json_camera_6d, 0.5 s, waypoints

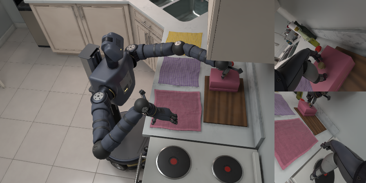R 142 158 1300, 11 63 77, 98 -20 3, 96, tips 15 -12 123, 21 106 124, 4 106 125, -13 107 122, -28 104 102. L 559 -113 1536, 11 57 82, -54 72 -43, 48, tips 15 -13 124, 24 -76 125, 6 -76 125, -10 -41 64, -21 -39 59. Base. Camera 2196, -11 -63 -77
{"right": {"position": [0.142, 0.158, 1.300], "rotation": [-0.172, -0.747, 0.642, 0.979, -0.203, 0.027], "gripper": 0.096, "thumb": [0.015, -0.012, 0.123], "index": [0.021, 0.106, 0.124], "middle": [0.004, 0.106, 0.125], "ring": [-0.013, 0.107, 0.122], "little": [-0.028, 0.104, 0.102]}, "left": {"position": [0.559, -0.113, 1.536], "rotation": [0.834, 0.398, -0.383, -0.542, 0.722, -0.430], "gripper": 0.048, "thumb": [0.015, -0.013, 0.124], "index": [0.024, -0.076, 0.125], "middle": [0.006, -0.076, 0.125], "ring": [-0.010, -0.041, 0.064], "little": [-0.021, -0.039, 0.059]}, "base": [0.000, 0.000, 0.000]}

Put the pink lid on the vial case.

{"right": {"position": [0.144, 0.159, 1.300], "rotation": [-0.172, -0.748, 0.641, 0.979, -0.202, 0.028], "gripper": 0.096, "thumb": [0.015, -0.012, 0.123], "index": [0.021, 0.106, 0.124], "middle": [0.004, 0.106, 0.125], "ring": [-0.013, 0.107, 0.122], "little": [-0.028, 0.104, 0.102]}, "left": {"position": [0.555, -0.122, 1.523], "rotation": [0.833, 0.405, -0.376, -0.544, 0.725, -0.423], "gripper": 0.054, "thumb": [0.016, -0.007, 0.125], "index": [0.023, -0.076, 0.125], "middle": [0.006, -0.076, 0.125], "ring": [-0.010, -0.040, 0.065], "little": [-0.021, -0.039, 0.059]}, "base": [0.000, 0.000, 0.000]}
